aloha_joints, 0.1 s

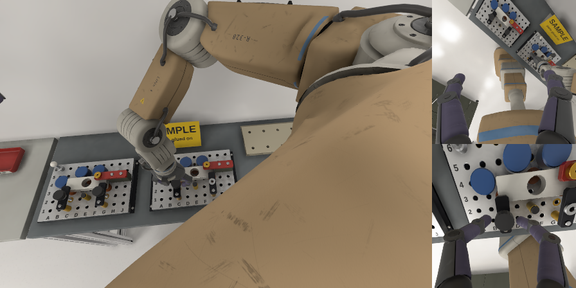R joints 80 4 -127 94 -54 -13 -39, 299 -126 89, 0 -1 -100, -79 -62 1, 40, tips 0 -29 146, 0 28 147. L joints 147 -9 -135 74 -51 68 -95, 402 77 527, 0 0 -100, 0 -100 0, 126, tips 0 75 146, 0 -74 147. Torso joints 670. Base. Head -49 60. Camera 60 -51 722, 33 -37 -87, -75 -66 0
[2.568, -0.166, -2.355, 1.294, -0.884, 1.188, -1.663, 1.00, 0.000, 0.075, 0.146, 0.000, -0.074, 0.147, 1.400, 0.077, -2.213, 1.645, -0.942, -0.221, -0.681, 0.32, 0.000, -0.029, 0.146, 0.000, 0.028, 0.147, 0.670, 0.000, 0.000, 0.000, -0.852, 1.049]

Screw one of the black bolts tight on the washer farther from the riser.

[2.567, -0.165, -2.355, 1.294, -0.885, 1.187, -1.663, 1.00, 0.000, 0.075, 0.146, 0.000, -0.074, 0.147, 1.408, 0.073, -2.224, 1.653, -0.930, -0.224, -1.188, 0.32, 0.000, -0.029, 0.146, 0.000, 0.028, 0.147, 0.670, 0.000, 0.000, 0.000, -0.851, 1.048]
